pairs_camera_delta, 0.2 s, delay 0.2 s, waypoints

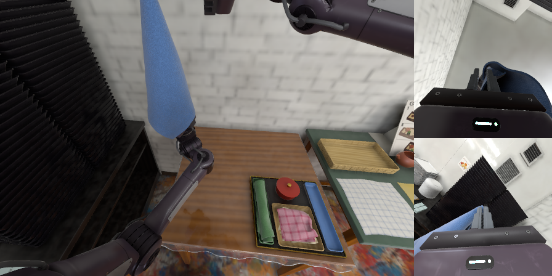R -79 -266 257, -100 4 -5, -4 -99 -16, 2. L -105 -128 461, -23 -77 -60, -41 64 -66, 18. Base. Head 6 44. Camera 1453, 0 -72 -70

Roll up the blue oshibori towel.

R: rotation rx=-0.7 ry=-0.2 rz=+0.0 grip=+1 | L: position x=+2 y=-11 z=-11 rotation rx=-0.1 ry=+0.8 rz=+0.5 | base forward=+0 left=-1 turn_left=+0.0
